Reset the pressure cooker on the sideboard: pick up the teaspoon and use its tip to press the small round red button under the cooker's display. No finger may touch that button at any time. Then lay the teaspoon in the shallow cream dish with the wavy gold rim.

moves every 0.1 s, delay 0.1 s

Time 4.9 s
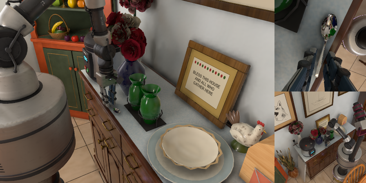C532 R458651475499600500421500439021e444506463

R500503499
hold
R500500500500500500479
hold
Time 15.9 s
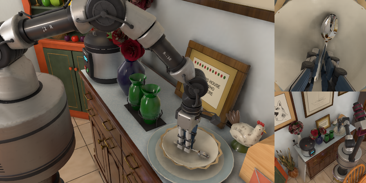C532 R536647398500600500437500422016e474530405

hold
hold
R500497500500500500504
R500493500
R500485500500500500516
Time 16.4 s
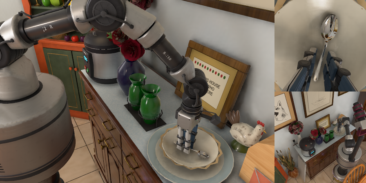C532 R536647398500600500437500422023e474529405

R500476500
R500468500500500500526
R500461500
R500460500500500500523
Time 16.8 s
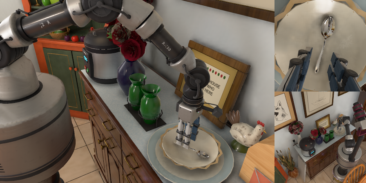C532 R536636398500600500437500422048e470520405

R500464500
R500473500500500501511
R500482500
R500489500
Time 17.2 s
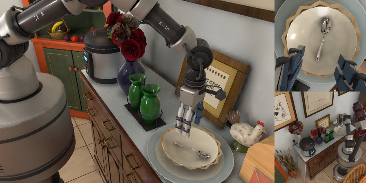C532 R536622398500600500437500422072e467513406

hold
hold
hold
hold
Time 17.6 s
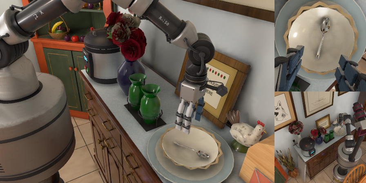C532 R536620398500600500437500422072e467513406

hold
hold
hold
hold
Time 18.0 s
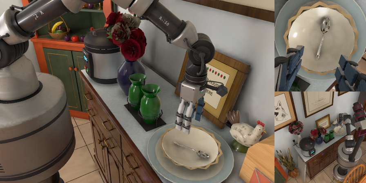C532 R536620398500600500437500422072e467513406

hold
hold
hold
hold
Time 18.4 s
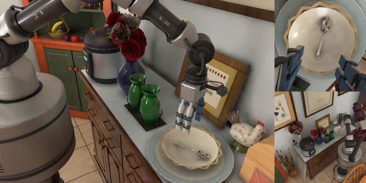C532 R536620398500600500437500422072e467513406

done
